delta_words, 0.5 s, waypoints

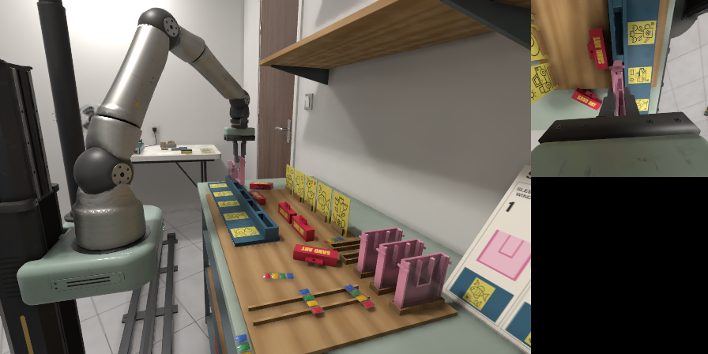R -95 202 1027, 0 100 -1, -94 0 -35, 16. Base. Camera 364, 1 26 97, 100 -3 0

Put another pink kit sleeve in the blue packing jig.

R left 5 down 11 away 8 cw 2 close 8 B500500500
